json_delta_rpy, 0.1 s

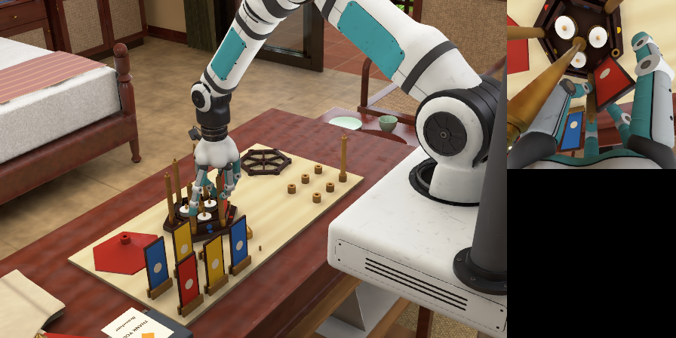R 620 -72 119, 0 -1 -100, -94 -34 1, 7, tips 0 -11 146, 89 -29 145, 7 9 146, -7 10 145, -92 -30 144. Base. Camera -240 844 875, 56 -68 -49, -78 -62 -4

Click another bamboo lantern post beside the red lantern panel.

{"arm": {"position": {"x": -0.4, "y": 0.5, "z": 1.7}, "grip": 0.03}}
